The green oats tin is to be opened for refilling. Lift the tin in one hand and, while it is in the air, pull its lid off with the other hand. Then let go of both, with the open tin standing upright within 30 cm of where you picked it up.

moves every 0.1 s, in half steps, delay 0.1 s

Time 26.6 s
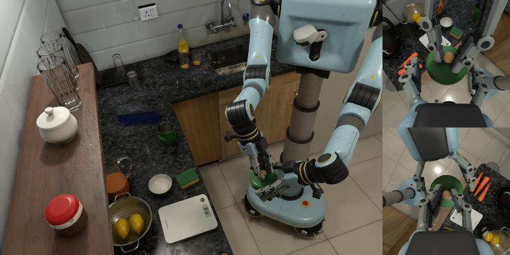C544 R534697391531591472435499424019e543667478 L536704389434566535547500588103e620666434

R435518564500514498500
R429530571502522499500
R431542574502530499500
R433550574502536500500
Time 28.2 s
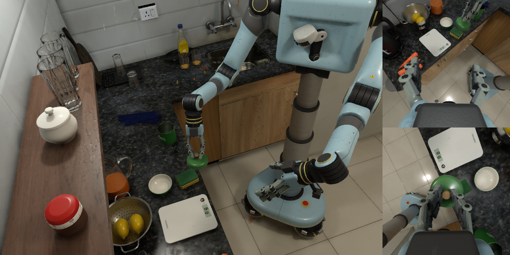C544 R476738450496591460401501512019e519701539 L536704389434566535547500588103e620666434

R433560566502538500500
R431560564502538500500
R431562564502536499500
R433564564500536498500
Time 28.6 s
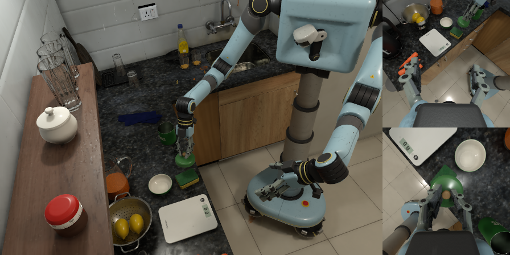C544 R461751464485592463408501539019e515700550 L536704389434566535547500588103e620666434

R438566561500534498500
R446566553501530496500
R460562540501524496500
R473556526502516499500
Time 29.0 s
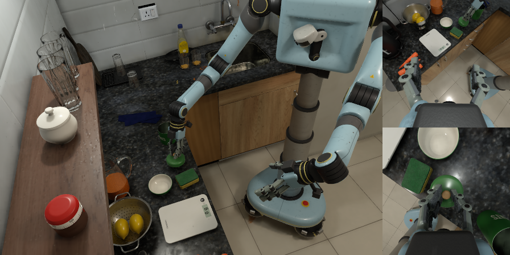C544 R448766477480592467419503559019e512698554 L536704389434566535547501588104e620666434

R488544514
R497532503500502500500
R502518499
R504512499
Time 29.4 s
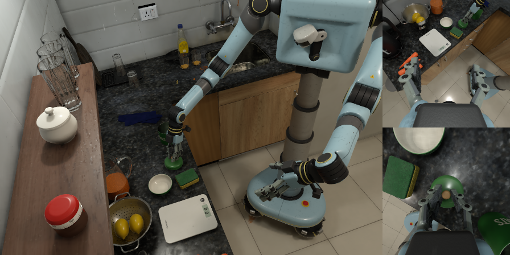C544 R445774479479593469423504563019e512697551 L536704389434566535547500588103e620666434

hold
R504510501
hold
hold
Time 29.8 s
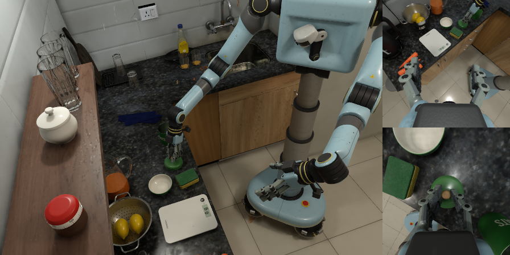C544 R445774479479593469423504563019e512697550 L536704389434566535547500588103e620666434

R504510501500500500514
hold
hold
hold
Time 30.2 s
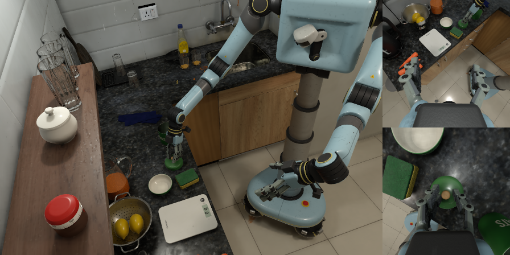C544 R445775479479593469423504564031e512697550 L536704389434566535547500588103e620666434

R504500501
R505494503
R507482506
R510468511
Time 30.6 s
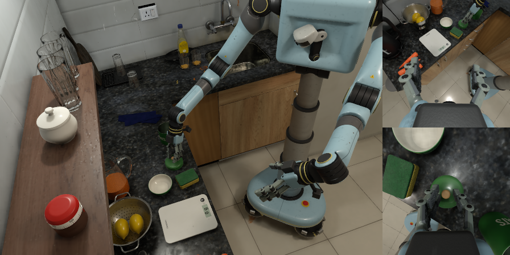C544 R446773480479593469423504564033e512698552 L536704389434566535547500588103e620666434

R511452515500500500535
R513440522
R515436522500498500540
R514442520500498500540
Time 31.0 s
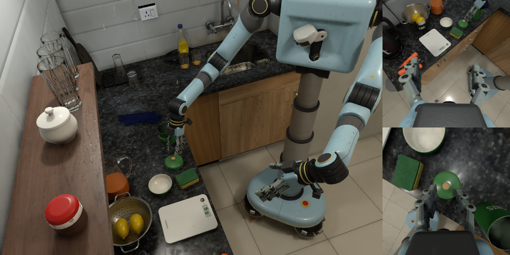C544 R448763483479593469423503564047e511697560 L536704389434566535547500588103e620666434

R511454515500500500540
R508468508500500500536
R505484503
R501494502
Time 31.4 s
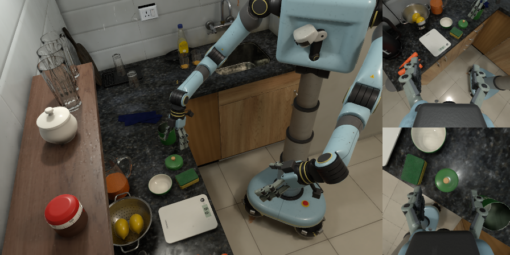C544 R450755486478593469423503563102e509693568 L536704389434566535547500588103e620666434

hold
hold
hold
hold
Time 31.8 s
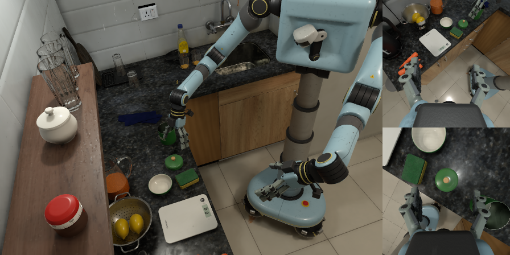C544 R450755486478593469423503563103e508693569 L536704389434566535547500588103e620666434

hold
hold
hold
hold
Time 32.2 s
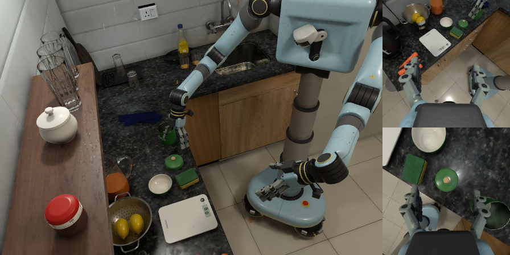C544 R450755486478593469423503563103e508693569 L536704389434566535547500588103e620666434

hold
hold
hold
hold
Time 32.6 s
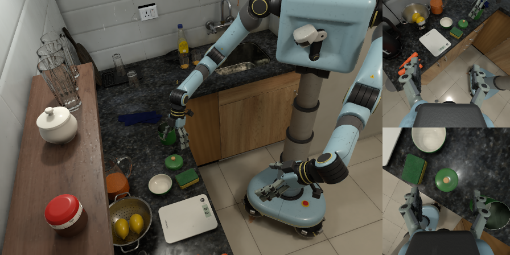C544 R450755486478593469423503563103e508693569 L536704389434566535547500588103e620666434

hold
hold
hold
hold
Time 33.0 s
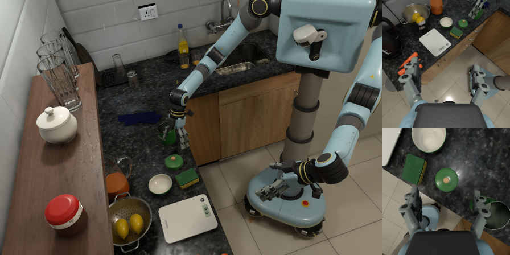C544 R450755486478593469423503563103e508693569 L536704389434566535547500588103e620666434

done
